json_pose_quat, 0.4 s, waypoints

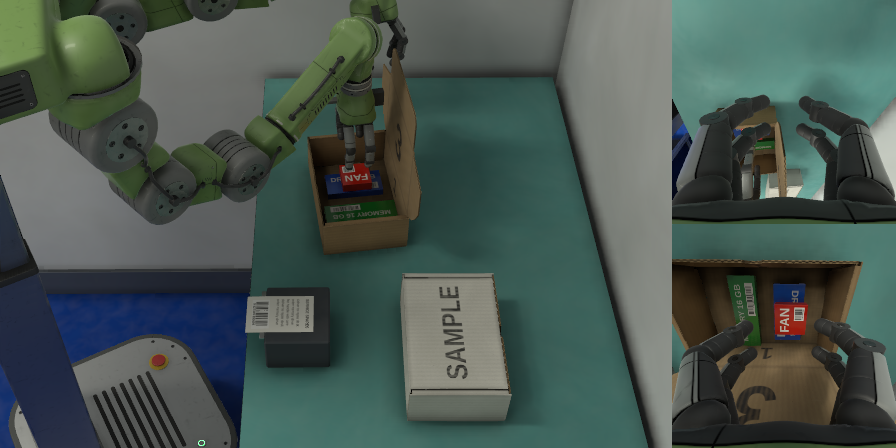R 569 -69 121, 0 0 -100, 34 94 0, 67, tips 18 -42 147, 18 42 147, -18 42 146, -18 -42 147. L 713 77 184, 7 -18 -98, 92 -36 13, 31, tips 18 24 147, 18 -24 146, -18 -24 146, -18 23 146. Base. Camera -121 -1212 1355, 33 59 -74, 87 -49 0
{"right": {"position": [0.569, -0.069, 0.121], "rotation": [0.002, 0.171, 0.985, -0.002], "gripper": 0.067, "thumb": [0.018, -0.042, 0.147], "index": [0.018, 0.042, 0.147], "middle": [-0.018, 0.042, 0.146], "ring": [-0.018, -0.042, 0.147]}, "left": {"position": [0.713, 0.077, 0.184], "rotation": [0.093, 0.825, 0.557, -0.022], "gripper": 0.031, "thumb": [0.018, 0.024, 0.147], "index": [0.018, -0.024, 0.146], "middle": [-0.018, -0.024, 0.146], "ring": [-0.018, 0.023, 0.146]}, "base": [0.000, 0.000, 0.000]}

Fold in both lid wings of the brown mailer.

{"right": {"position": [0.536, -0.154, 0.135], "rotation": [0.021, 0.035, 0.999, -0.006], "gripper": 0.034, "thumb": [0.018, -0.025, 0.147], "index": [0.018, 0.026, 0.147], "middle": [-0.018, 0.026, 0.146], "ring": [-0.018, -0.026, 0.147]}, "left": {"position": [0.712, 0.077, 0.184], "gripper": 0.032, "index": [0.018, -0.024, 0.147], "ring": [-0.018, 0.024, 0.146]}}
